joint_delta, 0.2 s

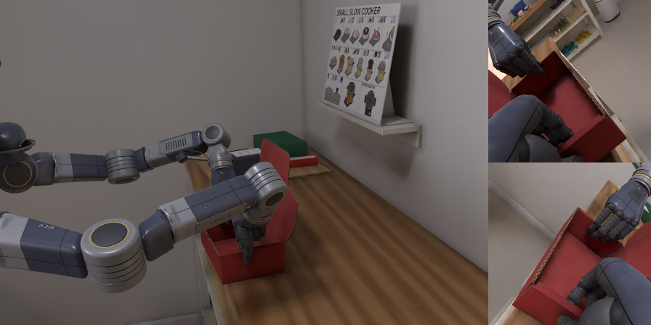R joints 20 87 -73 40 113 -88 -74, 609 -98 914, -1 4 -100, -8 100 4, 0, tips 15 38 122, 16 55 123, 7 45 63, -10 42 56, -22 42 51. L joints 26 80 -62 51 102 -89 -67, 592 119 910, 0 -7 -100, 1 100 -7, 4, tips 15 -35 124, 19 -54 125, 4 -54 125, -12 -52 122, -28 -52 109. Torso joints 471. Base. Camera 445 -1094 1421, 17 95 -28, 98 -19 -6

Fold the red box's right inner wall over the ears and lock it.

R499492499501496506497500t505524489i504481490m500500500r500500500l500500500 L499500500498500501500496t504471488i501516493m500506497r501503499l500501500 B500500500
